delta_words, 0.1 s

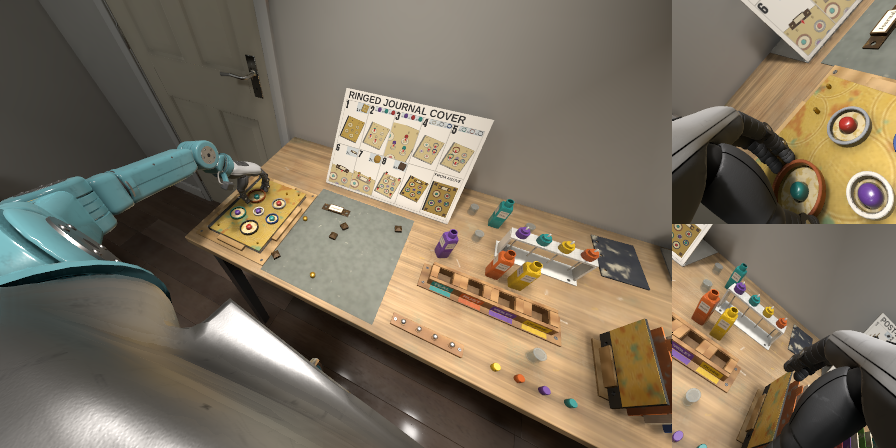R 446 369 40, 0 100 0, 56 0 83, 96, tips 15 -12 123, 21 106 124, 4 106 125. L -252 557 577, 0 100 0, -60 0 -80, 53, tips 15 -11 124, 24 -79 126, 6 -80 126. Base. Head 34 51. Camera 598, 0 78 63, 100 0 0

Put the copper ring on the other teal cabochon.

R right 0 tipaway 0 L down 7 tipaway 0 close 15t500497500i500503500m500502500
